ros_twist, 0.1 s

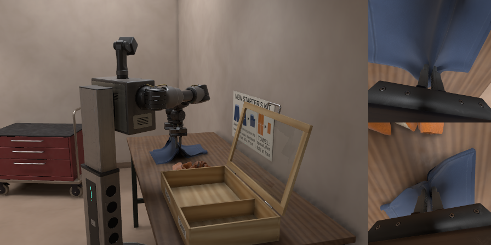R 469 19 93, 0 1 -100, -87 49 0, 12. L 563 184 93, 0 0 -100, -87 49 0, 8. Base. Camera -948 -1541 717, 67 71 -22, 73 -69 -1

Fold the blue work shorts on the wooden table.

right_twist: {linear: {x: 0.001, y: 0.004, z: 0.092}, angular: {x: 0.00, y: 0.00, z: 0.00}}
right_gripper: {position: 0.007}
left_twist: {linear: {x: 0.000, y: 0.002, z: 0.089}, angular: {x: 0.00, y: 0.00, z: 0.00}}
left_gripper: {position: 0.004}
cmd_vel: {linear: {x: 0.000, y: 0.000}, angular: {z: 0.00}}
